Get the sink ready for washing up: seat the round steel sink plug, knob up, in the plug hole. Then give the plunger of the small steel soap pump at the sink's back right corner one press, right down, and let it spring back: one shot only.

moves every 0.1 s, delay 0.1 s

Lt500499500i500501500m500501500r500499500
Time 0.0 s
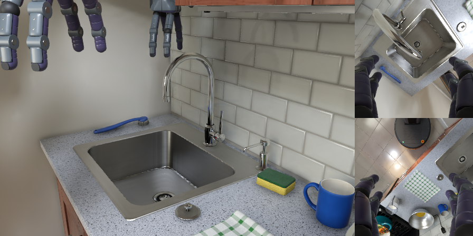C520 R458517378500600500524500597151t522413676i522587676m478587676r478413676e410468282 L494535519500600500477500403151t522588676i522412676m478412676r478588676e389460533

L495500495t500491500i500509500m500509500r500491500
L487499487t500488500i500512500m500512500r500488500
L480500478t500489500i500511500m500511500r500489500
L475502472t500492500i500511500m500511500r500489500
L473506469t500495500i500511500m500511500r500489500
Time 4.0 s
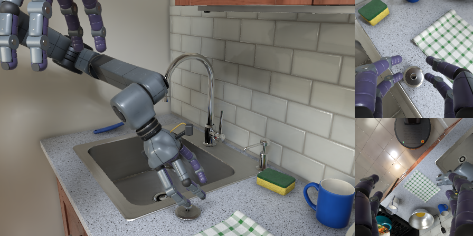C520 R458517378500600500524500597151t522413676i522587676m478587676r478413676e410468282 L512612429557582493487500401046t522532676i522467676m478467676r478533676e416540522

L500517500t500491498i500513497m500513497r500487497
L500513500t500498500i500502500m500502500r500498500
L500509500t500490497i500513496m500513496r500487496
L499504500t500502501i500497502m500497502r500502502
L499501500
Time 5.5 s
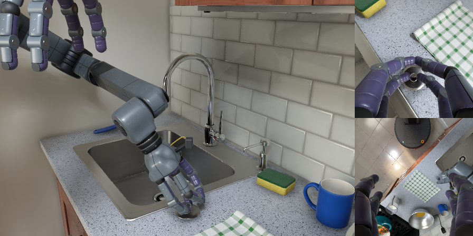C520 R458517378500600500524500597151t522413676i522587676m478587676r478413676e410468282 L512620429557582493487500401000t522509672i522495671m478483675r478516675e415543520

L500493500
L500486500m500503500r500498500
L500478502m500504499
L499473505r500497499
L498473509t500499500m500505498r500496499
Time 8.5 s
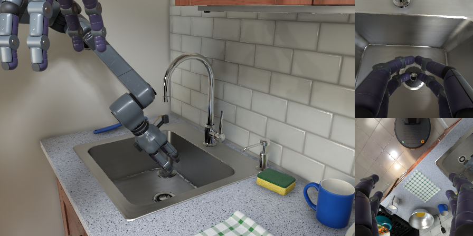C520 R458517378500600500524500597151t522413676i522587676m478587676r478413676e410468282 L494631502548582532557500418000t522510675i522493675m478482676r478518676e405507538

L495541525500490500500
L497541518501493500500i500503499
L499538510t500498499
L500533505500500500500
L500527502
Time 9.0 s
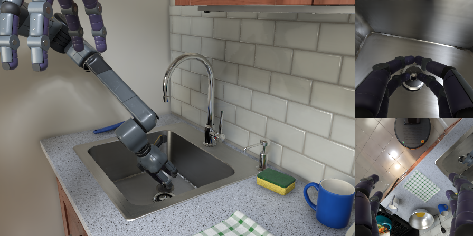C520 R458517378500600500524500597151t522413676i522587676m478587676r478413676e410468282 L493653513543582538567500425000t522510675i522493675m478482676r478518676e403523535

L500520501
L500514500
L500509500
L500505500
L500503500t500499500i500502499m500505498r500496498
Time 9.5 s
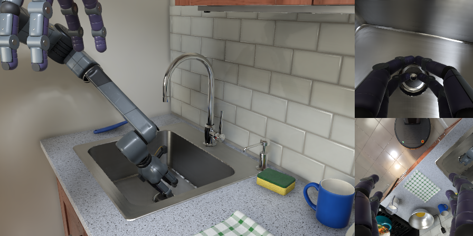C520 R458517378500600500524500597151t522413676i522587676m478587676r478413676e410468282 L493662514543582538567500425000t522509675i522493675m478482676r478518676e403532532

Lt500506501i500493501m500499499r500501499
Lt500514501i500484501m500494500r500506500
Lt500516501i500482501m500492500r500508500
Lm500491501r500509501
Lm500490501r500509501
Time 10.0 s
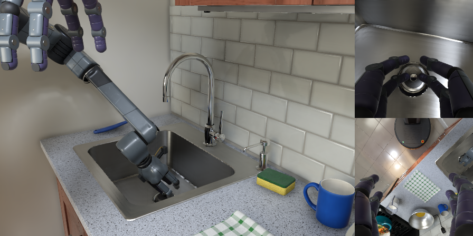C520 R458517378500600500524500597151t522413676i522587676m478587676r478413676e410468282 L493663514543582538566500425026t522524676i522478676m478480675r478521675e403532531

Lm500491502r500508502
Lm500492501r500507501
Lm500493501r500506501
Lr500506501
Lm500495502
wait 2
L499491498
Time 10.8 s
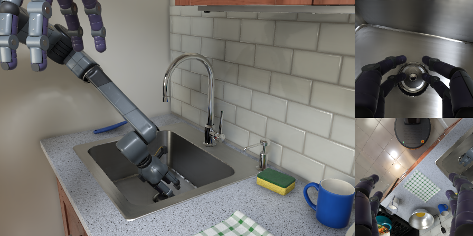C520 R457517378500600500524500597151t522413676i522587676m478587676r478413676e410468282 L493662514543582538566500425033t522526676i522474676m478473676r478529676e403532531

L499479496r500502502
L501468494m500502500r500497500
L503462490t500498500i500502500m500506499r500495500
L507457486501501499500t500496499i500505499m500507498r500494498
L509455484502502498500t500488496i500516495m500516495r500485495
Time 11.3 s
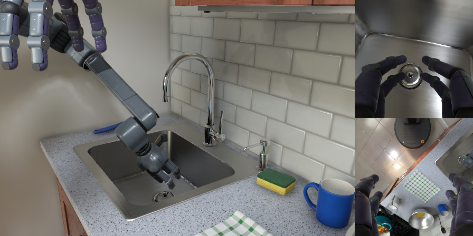C520 R458517378500600500524500597151t522413676i522587676m478587676r478413676e410468282 L494647510544582538566499425031t522525676i522475676m478473676r478528677e403523535

L512457482502502498500t500495500i500504500m500505500r500494500
L516458480502503497500t500497501i500503501m500503501
L518460478503503496500t500499502i500500502m500500502r500500502
L520462477504503496500t500496501i500503501m500504501r500496501
L523464476504504495500t500495500i500504500m500505500r500495500
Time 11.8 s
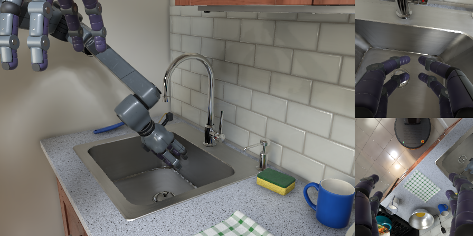C520 R458517378500600500524500597151t522413676i522587676m478587676r478413676e410468282 L502624499551577539562499422015t522518676i522483676m478481676r478520676e405514536

L526466476503505495500t500495500i500505500m500505500r500494500
L528468477503505495500t500494500i500505500m500506500r500494500
L530469479504504495500t500495500i500505500m500505500r500494500
L532470479504504495500t500494500i500505500m500505500r500494500
L534472480503504495500i500505500m500506500r500494500
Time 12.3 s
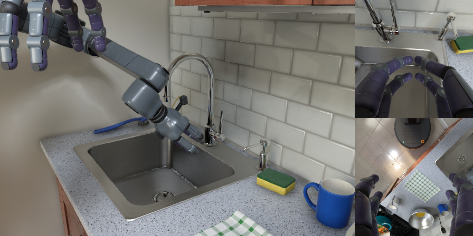C520 R458517378500600500524500597151t522413676i522587676m478587676r478413676e410468282 L518605486560569539555499417000t522509676i522490676m478489676r478511676e409520534

L535474481503504495500t500497499i500503499m500504499r500496499
L536475482503504495500t500488494i500517492m500516492r500483492
L535477484503503496500t500492497i500511496m500509496r500490496e518514485
L533480486502503497500t500496498i500506498m500504498r500495498e521504487
L528483488501502497500i500505498r500496498e519499489
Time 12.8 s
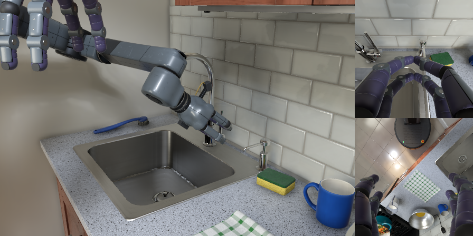C520 R458517378500600500524500597151t522413676i522587676m478587676r478413676e410468282 L537591477568562539550500413000t522506676i522492676m478493675r478507676e417531526

L521488491501501498500e515499491
L511494495t500496498m500504498r500496498
L503498499500501499500i500505498
Lt500497498
hold
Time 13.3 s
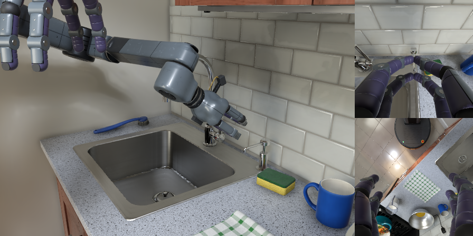C520 R458517378500600500524500597151t522413676i522587676m478587676r478413676e410468282 L545586473570560538548500412000t522507676i522492676m478492675r478508676e423531522

Lr500496498
Lt500497499i500504498
L506500503m500503499
L515499509
L524499514
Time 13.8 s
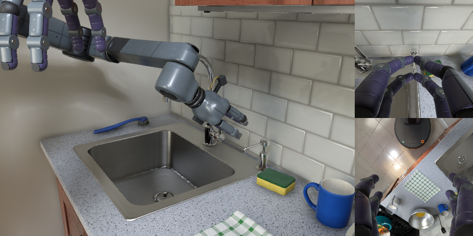C520 R458517378500600500524500597151t522413676i522587676m478587676r478413676e410468282 L548586475570560538548500412000t522507676i522492676m478492675r478508676e424531521

L531500518r500497498
R500500500 L536501520
L537503521
L533506519
L528508516
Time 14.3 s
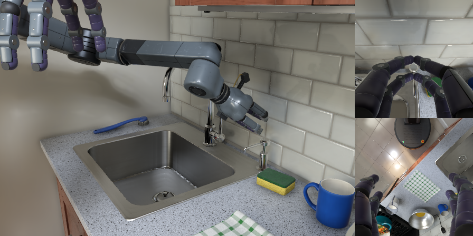C520 R458517378500600500524500597151t522413676i522587676m478587676r478413676e410468282 L566587485570560538548500412000t522507676i522492676m478492676r478508675e429533517

L521511512
L512512507t500498498
L505514503i500503498
L501515501e502500498
L499517500e503497499
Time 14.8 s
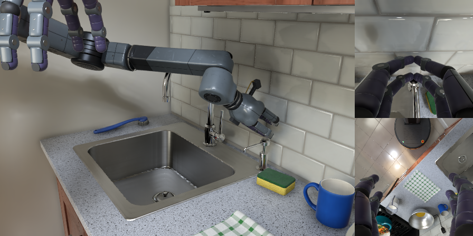C520 R458517378500600500524500597151t522413676i522587676m478587676r478413676e410468282 L574595490570560538548500412000t522508675i522492675m478492675r478508675e433536511

L500517500i500503499e504497498
L500520500m500503499e504499497
L500523499e504500497
L500523500e503501497
L500523500
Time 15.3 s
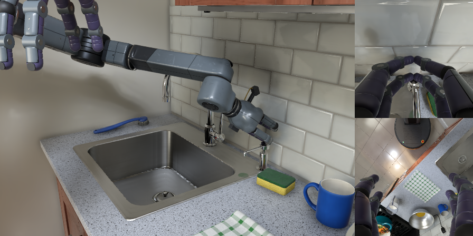C520 R456517378500600501524499597151t522413676i522587676m478587676r478413676e410468282 L574598490571559539548499412000t522508675i522492675m478492675r478508674e435534511

hold
hold
hold
L500526500
L500528500
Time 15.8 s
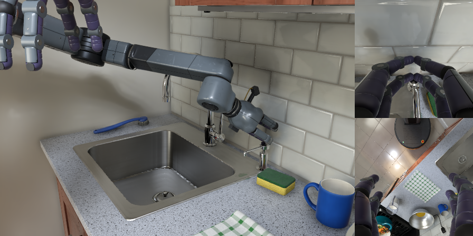C520 R456517377500600501524499597151t522413676i522587676m478587676r478413676e410468282 L574598490571559538548499412000t522508675i522492675m478492674r478508674e435533511

hold
hold
hold
hold
L500518500
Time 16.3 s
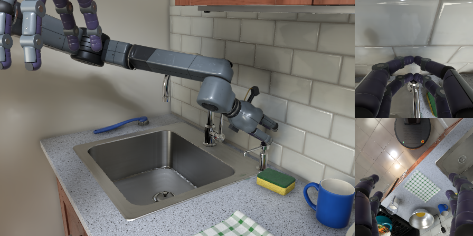C520 R456517377501600501524499597151t522413676i522587676m478587676r478413676e410468282 L574598490572558539548499412000t522508675i522492675m478491674r478508674e435533511

L500506500
L500489499
L497474498i500503499
L483473490t500506501i500495501m500495501r500505501
L468478482t500506500i500495500m500496500
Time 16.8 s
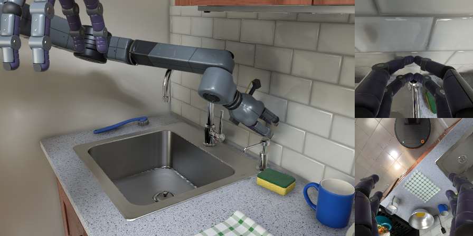C520 R458517378500600500524500597151t522413676i522587676m478587676r478413676e410468282 L573591489570560538548500412000t522508675i522491675m478492675r478508675e435531513

L459487478t500516501i500484501m500485501r500515501
L459493478t500521500i500478500m500479500r500521500
L461497479t500526500i500473500m500473500r500527500
L465498480t500526500i500473500m500472500r500528500
L470499483t500519500i500480500m500479500r500521500
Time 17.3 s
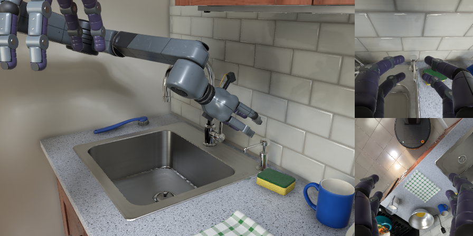C520 R458517378500600500524500597151t522413676i522587676m478587676r478413676e410468282 L551585477571560538547500412051t522536676i522466676m478467676r478534676e427526522

L477499487t500510500
L487499493
L496500498
Lt500499500
hold
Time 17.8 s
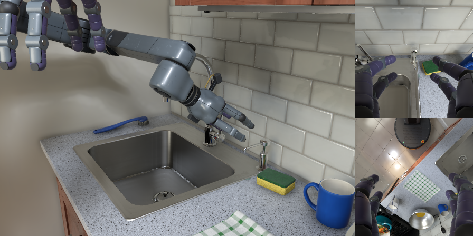C520 R457517378500600500524500597151t522413676i522587676m478587676r478413676e410468282 L543585473570560538548500412081t522550676i522450676m478450676r478550676e425525524

hold
hold
hold
hold
hold
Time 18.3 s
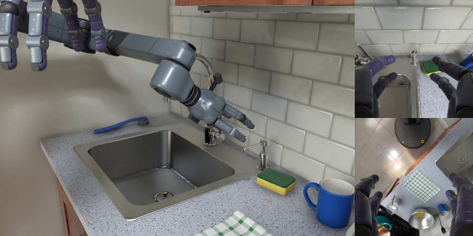C520 R457517378500600500524500597151t522413676i522587676m478587676r478413676e410468282 L543585473570560538548500412080t522549676i522450676m478450676r478550676e425525524

hold
hold
hold
hold
hold
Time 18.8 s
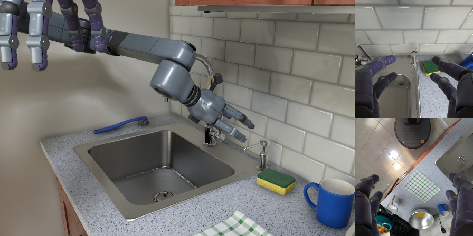C520 R458517378500600500524500597151t522413676i522587676m478587676r478413676e410468282 L543585473570560538548500412080t522549676i522450676m478450676r478550676e425525524

hold
hold
hold
hold
hold
